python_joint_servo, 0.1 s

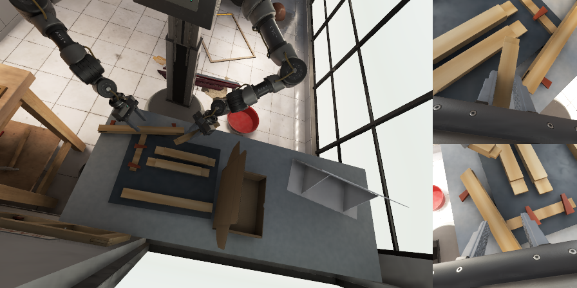R joints 77 19 -110 84 -27 0 -117, 563 0 959, 13 61 -78, 99 -6 12, 55. L joints 68 52 -108 106 -18 -20 -100, 530 231 936, 44 -44 -78, -71 -71 0, 27. Torso joints 892. Base. Camera 948 267 1803, -43 10 -90, -23 95 21
right.servo_j([1.347, 0.338, -1.922, 1.473, -0.475, 0.007, -2.043])
right.gripper.move(0.055)
left.servo_j([1.192, 0.906, -1.880, 1.849, -0.307, -0.349, -1.752])
left.gripper.move(0.027)
torso.move(0.892)
base.move(0.000, 0.000, 0.000)

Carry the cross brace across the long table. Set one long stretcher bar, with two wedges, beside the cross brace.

right.servo_j([1.349, 0.387, -1.971, 1.466, -0.420, 0.094, -2.235])
left.servo_j([1.193, 0.907, -1.880, 1.850, -0.308, -0.349, -1.751])
left.gripper.move(0.000)
